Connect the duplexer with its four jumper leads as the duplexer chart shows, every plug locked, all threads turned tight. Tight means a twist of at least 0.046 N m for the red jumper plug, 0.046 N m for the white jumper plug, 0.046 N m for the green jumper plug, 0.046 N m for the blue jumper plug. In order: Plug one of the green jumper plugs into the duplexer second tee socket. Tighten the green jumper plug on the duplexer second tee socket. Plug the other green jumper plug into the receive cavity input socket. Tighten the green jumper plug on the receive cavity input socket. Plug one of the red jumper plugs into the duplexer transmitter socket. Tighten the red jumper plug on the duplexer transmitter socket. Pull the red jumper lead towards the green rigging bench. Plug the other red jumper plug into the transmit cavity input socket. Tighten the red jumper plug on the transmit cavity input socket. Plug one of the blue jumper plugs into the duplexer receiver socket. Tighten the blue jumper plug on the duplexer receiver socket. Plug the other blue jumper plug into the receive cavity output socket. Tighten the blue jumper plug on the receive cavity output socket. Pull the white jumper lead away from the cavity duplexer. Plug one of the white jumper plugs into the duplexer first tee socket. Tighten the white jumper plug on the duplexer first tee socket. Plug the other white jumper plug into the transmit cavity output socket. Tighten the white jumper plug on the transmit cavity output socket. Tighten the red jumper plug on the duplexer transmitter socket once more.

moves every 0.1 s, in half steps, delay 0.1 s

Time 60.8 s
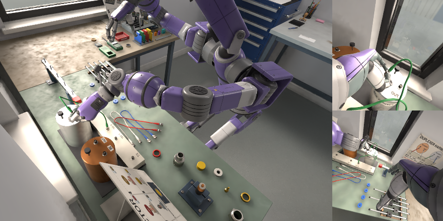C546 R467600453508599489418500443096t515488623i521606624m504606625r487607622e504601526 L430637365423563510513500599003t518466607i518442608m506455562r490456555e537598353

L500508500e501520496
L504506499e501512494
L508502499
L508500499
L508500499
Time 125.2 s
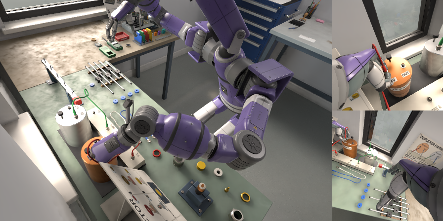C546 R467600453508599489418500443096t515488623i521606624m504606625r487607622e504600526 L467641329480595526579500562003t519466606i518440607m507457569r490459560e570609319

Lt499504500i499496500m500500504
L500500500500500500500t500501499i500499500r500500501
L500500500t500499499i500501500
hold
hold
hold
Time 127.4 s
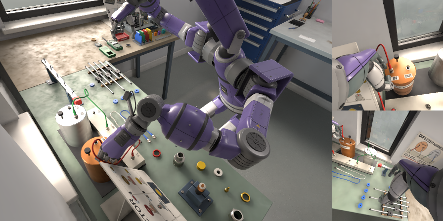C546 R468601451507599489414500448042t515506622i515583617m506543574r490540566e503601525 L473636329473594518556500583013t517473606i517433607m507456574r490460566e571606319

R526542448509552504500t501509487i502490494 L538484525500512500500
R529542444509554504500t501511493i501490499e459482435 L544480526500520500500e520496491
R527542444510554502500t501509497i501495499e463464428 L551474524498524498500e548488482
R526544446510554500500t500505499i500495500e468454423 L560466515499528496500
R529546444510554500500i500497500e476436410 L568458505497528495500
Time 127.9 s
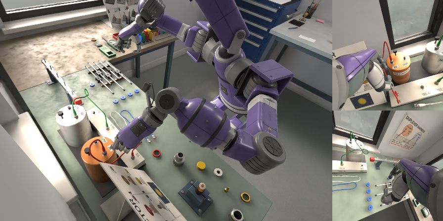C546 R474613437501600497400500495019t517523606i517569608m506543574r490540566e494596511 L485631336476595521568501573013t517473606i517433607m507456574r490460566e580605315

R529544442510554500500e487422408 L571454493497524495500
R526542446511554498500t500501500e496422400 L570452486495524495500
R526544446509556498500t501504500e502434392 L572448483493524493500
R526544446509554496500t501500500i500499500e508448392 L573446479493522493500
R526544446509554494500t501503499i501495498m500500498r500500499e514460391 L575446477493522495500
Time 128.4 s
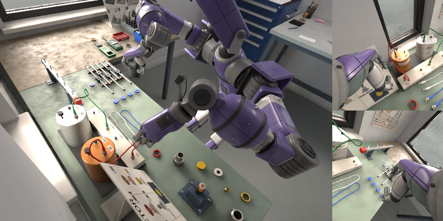C546 R483627420504600507413500550015t517525606i517567608m506543574r490540566e491575478 L508616332487597520584501554013t517473606i517433607m507456574r490460566e600599311

R526542446507554495500t500500499i500499500m500501500r500499500e524464393 L578448476493522495500
R527542444505552495500t500504499i500497499m500500499r500500499e530472396 L576446473493522495500
R527544444505554493500t500501501i500503501m500500501r500500501e522498402 L576446475493522495500
R527544444506554491500t500501501m500500501 L565454479493518495500
R527544444504552491500 L546468484495512495500
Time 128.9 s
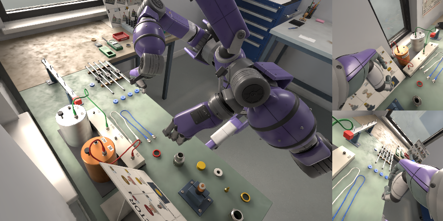C546 R489637407513599509445500584012t517527606i518565607m506543574r490540566e496571455 L527603325493599515592501538013t517473606i517433607m507456574r490460566e612597311

R525546444504554491500 L528478491498508498500
R525546444502554490500 L515488495
R526544446502552490500 L505496497498502500500
R526544446500552490500
R527546444498554489500e509570461 L500500500
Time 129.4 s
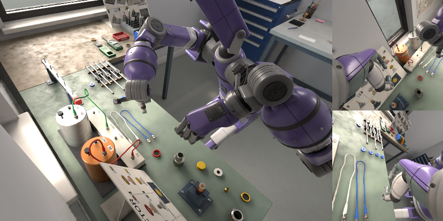C546 R497650391525597502494499600013t517527606i518567608m506544574r490540566e498585436 L532599323495599513594500533013t517473606i517433607m507456574r490460566e616596312

R524544446498552491500e505576471
R524544446498552491500e509576473
R524544446496554491500e509570475
R524544446496554491500
R524542447494550491500
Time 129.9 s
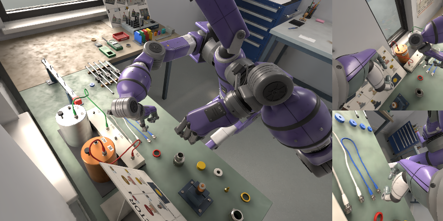C546 R505663373531594484548499588013t517527606i518567608m506544574r490540566e502607425 L532599323495599513594500533013t517473606i517433607m507456574r490460566e616597311

R517530461495538495500
R507514483496518497500
R501502496
hold
hold
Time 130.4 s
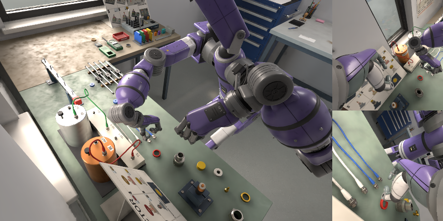C546 R507667368530592476563500578013t517527606i518567608m506544574r490540566e502611424 L532599323495599513594500533013t517473606i517433607m507456574r490460566e616597311

R506512487498512500500
R511522474496524497500
R510518479496520497500
R506506491498510498500
R501502496
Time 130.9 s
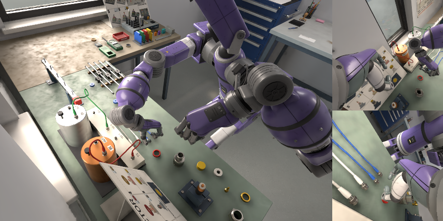C546 R508670364528592471572500570013t517527606i518567608m506544574r490540566e502613425 L532599323495599513594500533013t517473606i517433607m507456574r490460566e616597311

hold
hold
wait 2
R500512500500502500500
R498526500500504500500
R496534501500504500500
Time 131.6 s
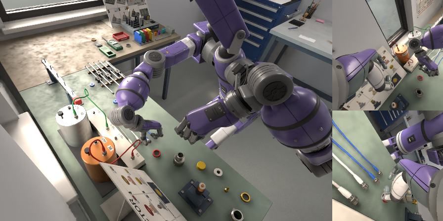C546 R508671363528591470573500568013t517527606i518567608m506544574r490540566e503614424 L532599323495599513594500533013t517473606i517433607m507456574r490460566e616597311

R493534503500504500500e504526503
R488522508e499520508
R485512516
R487506516
R487504514
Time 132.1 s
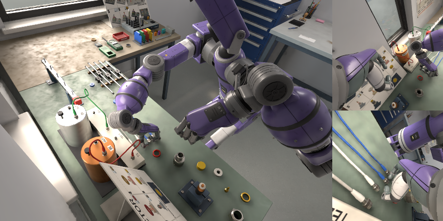C546 R506678366527591470575500566013t517527606i518567608m506544574r490540566e502619427 L532599323495599513594500533013t517473606i517433607m507456574r490460566e616597311

R492504509i499499500
R495504505
hold
hold
hold
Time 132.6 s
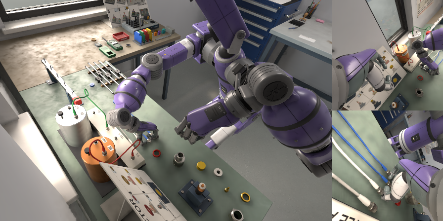C546 R504679367527591470575500567012t517527606i517566607m506543574r490540566e501619428 L532599323495599513594500533013t517473606i517433607m507456574r490460566e616597311

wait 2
Rt500505500i500495500
hold
R498502500
R498502500i500496501
Rt500501500i500496501
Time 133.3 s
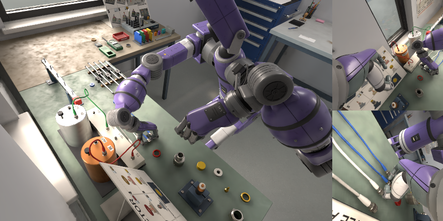C546 R504679367527591470575500567006t517532606i518562607m506543574r490540566e501619428 L532599323495599513594500533013t517473606i517433607m507456574r490460566e616597311

Rt500502500i500496501
Rt500503500
Rt501502498i501497498r500500499
Rt502508495i502491495m500500497r500500497
Rt502514492i503486491
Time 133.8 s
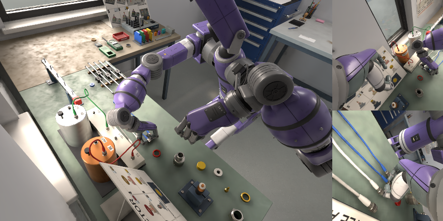C546 R504679368527591470575500567003t517533607i518559608m506543574r490540566e501619428 L532599323495599513594500533013t517473606i517433607m507456574r490460566e616597311

Rt502515492i503486492m500500497r500500497
Rt502515493i503485492m500500497r500500497
Rm500500497
Rm500500497r500500497
Ri503485491m500500497r500501497
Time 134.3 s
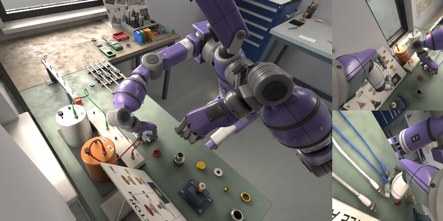C546 R504679367527591470575500567001t518535605i518558607m506544570r490540561e501619428 L532599323495599513594500533013t517473606i517433607m507456574r490460566e616597311

R500500500502500502500
R498486502508498510500m500500497r500501497
R495468507517492517500
R484462519522478522500t501511494i502488493m500500497r500501498
R471468533522464524500t500506497i500492496r500501498
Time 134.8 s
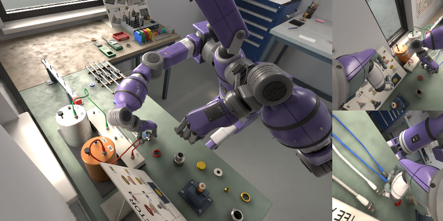C546 R503674369520596479571500570001t518535606i520558608m506544565r490542557e503614424 L532599323495599513594500533013t517473606i517433607m507456574r490460566e616597311

R464474542518456524500m500501498
R459476547516452523500t502508496i497491494r500501499e492476509
R458476549514452525500t502510495i501489493m500501499
R456478549511450527500t502512494i503488493
R453482544507450526500t502514493i503487492e473472536
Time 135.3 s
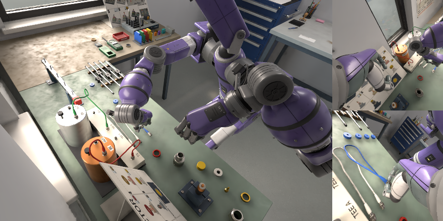C546 R493668381503600498539501592002t518534606i519557608m506545563r490543555e501607426 L532599323495599513594500533013t517473606i517433607m507456574r490460566e616596311

R450482540505450527500t501512494i501488492e473476538
R446484537503450529500t503513493i498487491e473470546
R443488534501450529500t503512494i501488492e475466546
R440490529497452526500t503513493i497487491e476466551
R434492528495450528500t503512494i502488493e478464555
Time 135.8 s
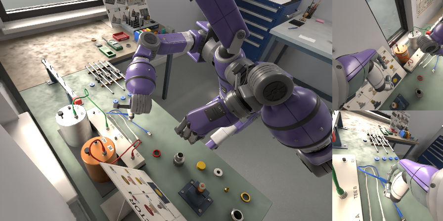C546 R478664392477597497492501600001t517535606i519557608m506545562r490543555e494599437 L532599323495599513594500533013t517473606i517433607m507456574r490460566e616596311

R431494524493450527500t501510495i502490494e478468563
R427498521489450524500t502512494i502488493
R423500518487452524500t502514493i502487492
R422500516483452523500t502515491i503486490
R426500515482454521500
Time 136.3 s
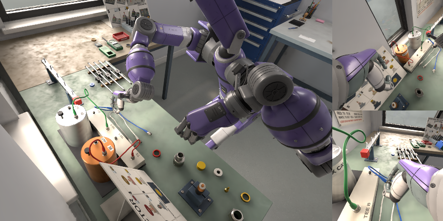C546 R457662398461588475447501585001t518534606i518557608m506545562r490543555e488592455 L532599323495599513594500533013t517473606i517433607m507456574r490460566e616596311

R435500512483458517500
R451500509488468512500
R466500508490480508500 L500500500
R481500505493490505500t501513493i502487491
R489502502498494502500t501509496i501491495
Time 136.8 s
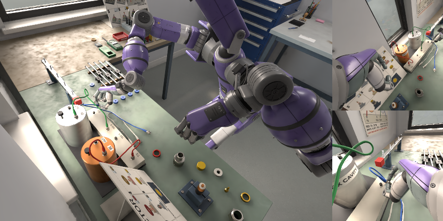C546 R442662400462578450421501562001t519535606i519557607m506545562r490543555e486592474 L532599323495599513594500533013t517473606i517433607m507456574r490460566e616596311

Rt500506497i500494496
hold
hold
hold
hold
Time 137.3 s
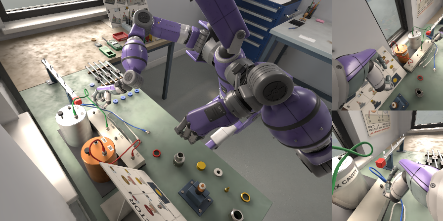C546 R441662400462577449420501560002t518534606i518558607m506545562r490543555e486593475 L532599323495599513594500533013t517473606i517433607m507456574r490460566e616596311

R492500490498500502500
R484502479
R480504474
R478504474
R482508478
R489512484t500507497i501492497
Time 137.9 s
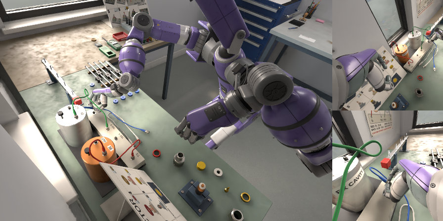C546 R436663395462576448420501560002t518534606i518558607m506545562r490543555e485594471 L532599323495599513594500533013t517473606i517433607m507456574r490460566e616596311

R494510491500502502500
R497508495
R500510498
R500510500t501508496
R501506504
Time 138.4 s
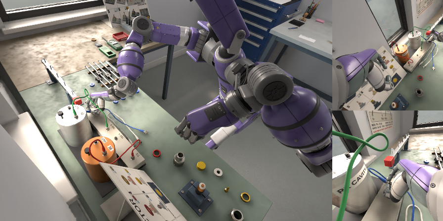C546 R435666392461576448420500560002t518534606i518557608m506545562r490543555e485597467 L532599323495599513594500533013t517473606i517433607m507456574r490460566e616596311

R503502507
R504500509505500497500
R506500509507500493500t500510495i502490494e502484498
R508502510512500492500t500510496i502491495
R508504512514500490500t499512495i502489494
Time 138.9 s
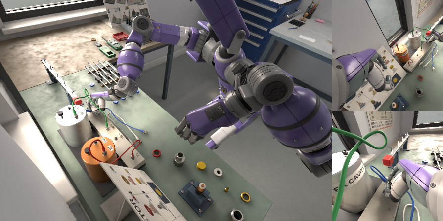C546 R435666394463578450420500560002t519534606i518557608m506545562r490543555e485596468 L532599323495599513594500533013t517473606i517433607m507456574r490460566e616596311

R508504510512500492500t500513493i503488493
R508504510507500493500t499515491i503486491
R507504507505500495500t499517490i502484490
Rt499518489i498484489
Ri501482488
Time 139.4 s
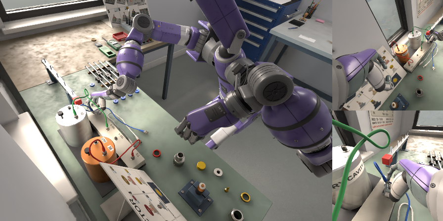C546 R437666395468584457420500560002t520534607i521558609m506545562r490543555e486594466 L532599323495599513594500533013t517473606i517433607m507456574r490460566e616596311

Rt500519488i503482488
hold
R505502507
R505500507
hold
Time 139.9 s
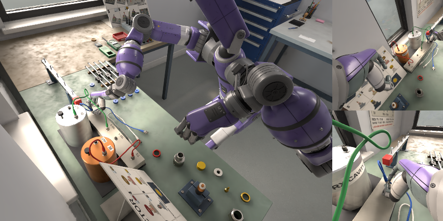C546 R436666395468584457420500560002t520534608i518558609m506545562r490543555e486594466 L532599323495599513594500533013t517473606i517433607m507456574r490460566e616596312

R506500509
hold
hold
hold
hold
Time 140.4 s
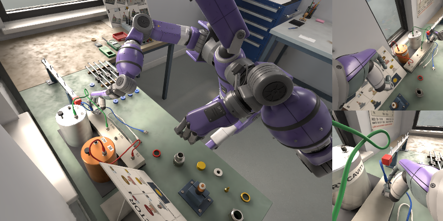C546 R437666395468584457420500560002t521534608i518557609m506545562r490543555e486594467 L532599323495599513594500533013t517473606i517433607m507456574r490460566e616596312

R507500507503500505500t499517490i503485490
R509500508505500507500t499514492i503487492
R505500505t498512493i502489493
R502502500t499510494i502490494
R498504498t499509495i502491495
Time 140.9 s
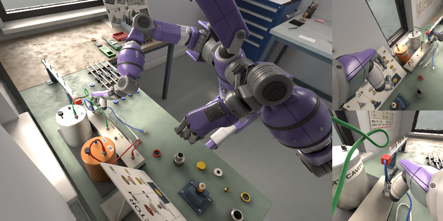C546 R437666396465584459420496560001t520534608i518557609m506545562r490543555e486594466 L532599323495599513594500533013t517473606i517433607m507456574r490460566e616596312

R498506498t499508496i502493496
R498504498t499505497i501495497m500500501r500500501
R498504498
Rt500506497i501494497r500500502
R498504498t500507497r500500501
Ri501493497
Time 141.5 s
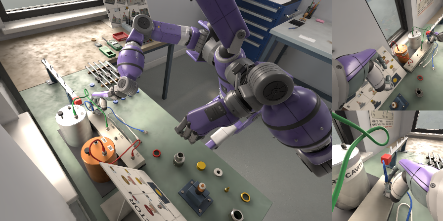C546 R437667396465584459420496560002t518534607i519557609m506545563r490543556e486594465 L532599323495599513594500533013t517473606i517433607m507456574r490460566e616596312

Rr500500499
R498504498
Rm500500499
hold
hold
R500506500
R500508500
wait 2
Rt500506497i500494497m500500501r500500501
R500506500502498498500t500503498i500499498m500499505r500498504
R496504497503484492500t499499500i499504499m500498508r500497507
R495502495506468487500t499497500i499506499m500500507r500499506
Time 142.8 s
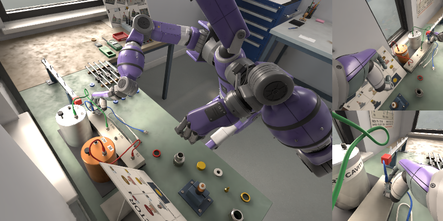C546 R437668396467585459419496558002t518534606i518558608m506544565r490542558e486594467 L532599323495599513594500533013t517473606i517433607m507456574r490460566e616596312

R493498495510452490500i499506500m500500504r500499506e497498540
R492498497511442494500t500497500m500500502e496506552
R496498499507440497500t501499500i500502500m500500502
R498498500500442498500m500500502r500500501
R496498499498460500500t500501500m500500502
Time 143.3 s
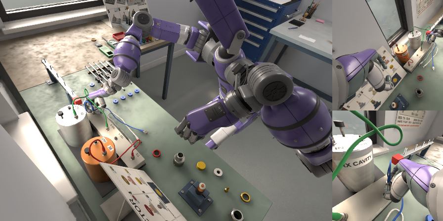C546 R437668395491590457402500519008t517530606i518563607m506543571r490540565e485594477 L532599323495599513594500533013t517473606i517433607m507456574r490460566e616597311

R498500500500478500500m500500502e500510520
R500500500500490500500
hold
hold
R500498500t500504500i500496501
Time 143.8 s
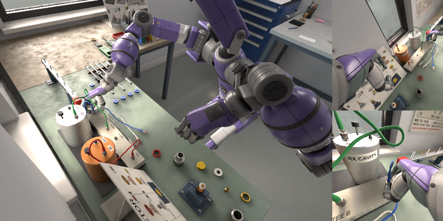C546 R437668395501590456400500498008t517531607i518564607m506543574r490540566e485596482 L532599323495599513594500533013t517473606i517433607m507456574r490460566e616597311

Ri500495500
hold
Rt501498500i501495500
Ri501495500
Rt500501499i500498499
R500502500t500505497i500496497m500500497r500500497
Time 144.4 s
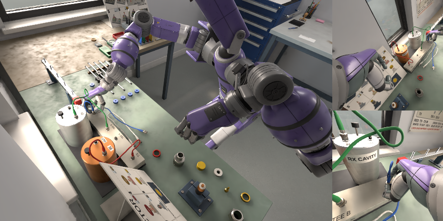C546 R437667395501590456400500498005t518531607i519558609m507543574r490540566e485595482 L532599323495599513594500533013t517473606i517433607m507456574r490460566e616597311

Rt500504498i500498498
R500504500m500500497r500500497
R500504500m500500497r500500497
R500504500r500501498
R500506500m500500498r500501498
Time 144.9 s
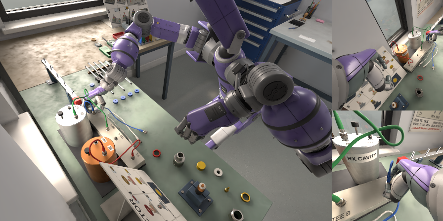C546 R437668395501590456400500498003t518533606i518558607m507544570r490540562e485596482 L532599323495599513594500533013t517473606i517433607m507456574r490460566e616597311

Rt500503499i500497499m500500498
Ri501496499r500501498
Rt500504499m500501498
Ri501495498m500500497r500501498
Rt500506497i501494497m500501498
R500504500t501511494i502489494m500500499
R500504500500504500500t502517491i503484491m500500499r500500499
R500504500500530500500r500500498
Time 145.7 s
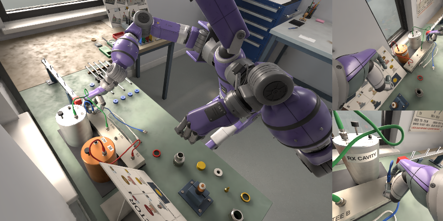C546 R437668395501590456400500498003t518534606i519558607m507544565r490542558e485596482 L532599323495599513594500533013t517473606i517433607m507456574r490460566e616597311

R502504498500556498500m500501498
R502504498500568500500i503484490r500501499e499500439
R502504498500570500500t502518490r500501499
R502504498502572500500
R500504498502570500500
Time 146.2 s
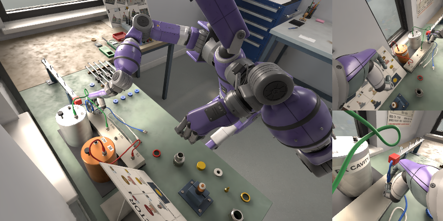C546 R437668395478589461413500550003t517534606i519558608m507545563r490543556e485597466 L532599323495599513594500533013t517473606i517433607m507456574r490460566e616596311

R500504498500570500500
R500504498500570500500
R500504498500572500500
R500504498500568500500
R500504500500542500500
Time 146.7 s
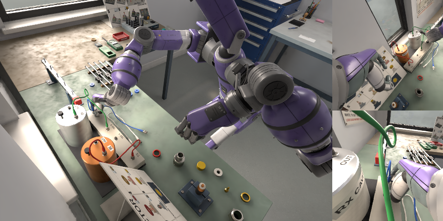C546 R437668395460589480456500590003t516534606i519558608m507545563r490543556e489602449 L532599323495599513594500533013t517473606i517433607m507456574r490460566e616596311

hold
hold
R498504500502502498500
hold
R498504500500500500500
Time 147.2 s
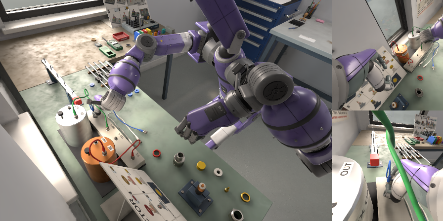C546 R437668395457590489474500597002t516534606i519558608m507545563r490543556e492605441 L532599323495599513594500533013t517473606i517433607m507456574r490460566e616596311

hold
hold
Rt503517491
R498502502t503512494i502489493m500499502r500499502
Rt502503498i500498497m500499506r500497506
R498500500t501497501i499505500m500499510r500498506
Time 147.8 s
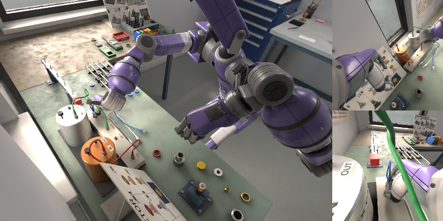C546 R437668395457590488474500597002t516534606i519558608m507545564r490543557e491605442 L532599323495599513594500533013t517473606i517433607m507456574r490460566e616596311

Rt501495501i499506500m500499508r500497507
Rt501495501i499506501r500499506
Rm499500502r500500504
R500500500t501500500i500501500
Rt500501500
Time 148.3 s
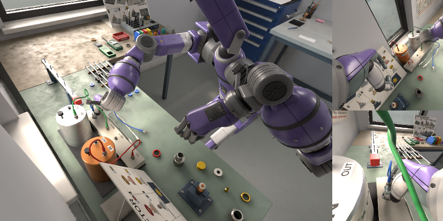C546 R436668395457590489474500597010t518529607i518565608m506544574r490540566e492605441 L532599323495599513594500533013t517473606i517433607m507456574r490460566e616596311

Rt500503500i500497500
Rt500505500i501495500
hold
Rt500501500i501495500
Rt500497499i500495500
Ri500495500
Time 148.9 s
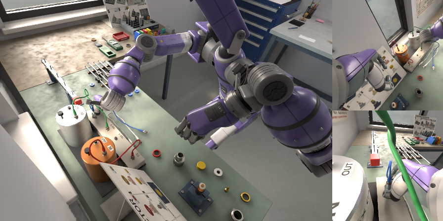C546 R436668395457590489474500597005t518532607i519559608m506544574r490540566e492605441 L532599323495599513594500533013t517473606i517433607m507456574r490460566e616596311

Rt500502499i500498499
Rt501507498i501495497m500500498r500500497
Rt501508497i501494496m501500497
Rt500508497r500500497
Rt500507497i501493496m500500497r500500497
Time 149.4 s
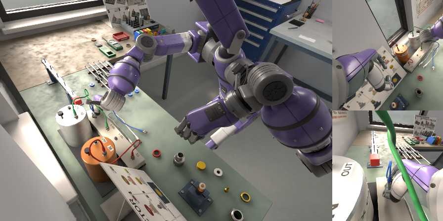C546 R436668395457590489474500597003t518533606i518558608m507544571r490540563e492605442 L532599323495599513594500533013t517473606i517433607m507456574r490460566e616596311

Rm500500497
Rt501508497m500500497r500500497
Ri502492496m500500497r500500497
Rm500500497
Rt501508496m500500497r500501497
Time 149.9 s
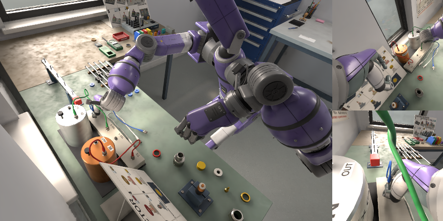C546 R436668395457590489474500597002t518533606i519558608m507544567r490541559e492605441 L532599323495599513594500533013t517473606i517433607m507456574r490460566e616596311

Ri501491496m500500497
Rt501508496
Rt501509496i501491495m500501498r500501499
hold
Ri501490495m500501499r500501499
Rr500501499
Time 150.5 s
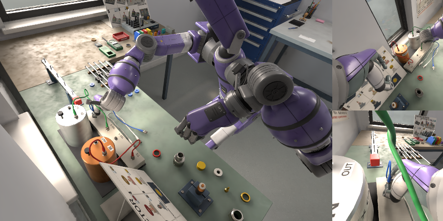C546 R436668395457590489474500597002t518534606i519558608m507545563r490542556e492605441 L532599323495599513594500533013t517473606i517433607m507456574r490460566e616596311

hold
Rt501510495
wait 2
Rt501506497i501496497m500500501r500500501
Rt500498500i500504500m500500502r500499502
Rt499498500i501505500m500500503r500499503
Rt496498500i504503500m500500503
Rt492500500i507500500r500500502
